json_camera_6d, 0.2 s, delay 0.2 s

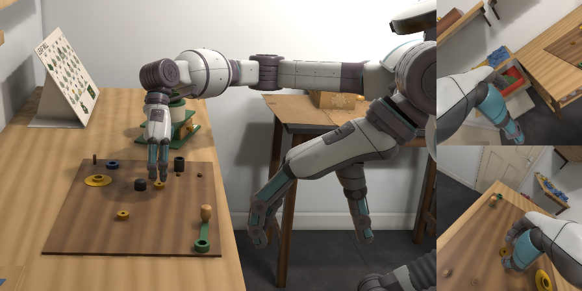R -152 64 1458, -5 93 37, -5 36 -93, 38, tips 21 29 153, 34 87 155, 9 88 154. L 126 114 747, -5 93 37, 100 3 5, 119, tips 21 13 152, 30 -130 154, 6 -130 154. Base. Camera 665, 5 -93 -37
{"right": {"position": [-0.152, 0.064, 1.458], "rotation": [0.997, 0.065, -0.028, -0.050, 0.363, -0.931], "gripper": 0.038, "thumb": [0.021, 0.029, 0.153], "index": [0.034, 0.087, 0.155], "middle": [0.009, 0.088, 0.154]}, "left": {"position": [0.126, 0.114, 0.747], "rotation": [-0.035, -0.370, 0.928, 0.998, 0.033, 0.051], "gripper": 0.119, "thumb": [0.021, 0.013, 0.152], "index": [0.030, -0.130, 0.154], "middle": [0.006, -0.130, 0.154]}, "base": [0.000, 0.000, 0.000]}

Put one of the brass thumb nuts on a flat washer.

{"right": {"position": [-0.152, 0.073, 1.462], "rotation": [0.998, 0.064, -0.028, -0.049, 0.364, -0.930], "gripper": 0.039, "thumb": [0.021, 0.028, 0.153], "index": [0.033, 0.088, 0.155], "middle": [0.009, 0.088, 0.155]}, "left": {"position": [0.126, 0.114, 0.747], "rotation": [-0.035, -0.370, 0.928, 0.998, 0.033, 0.051], "gripper": 0.119, "thumb": [0.021, 0.013, 0.152], "index": [0.030, -0.130, 0.154], "middle": [0.006, -0.130, 0.154]}, "base": [0.000, 0.000, 0.000]}
